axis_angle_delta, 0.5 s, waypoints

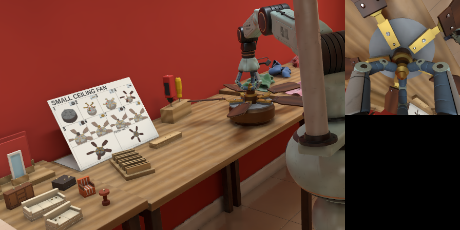R 539 -442 149, 0 1 -100, -30 95 1, 22, tips 0 -21 132, 17 9 132, -14 9 132. Base. Camera -485 1116 617, 67 -68 -29, -73 -67 -11

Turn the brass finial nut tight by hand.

position: 0.0 0.0 0.1; rotation: -0.01 0.01 -1.00 66.2; gripper: 0.7; thumb: 0.0 0.5 -0.3; index: -1.1 -0.6 -0.7; middle: 0.8 -0.5 -0.6
base: 0.0 0.0 0.0
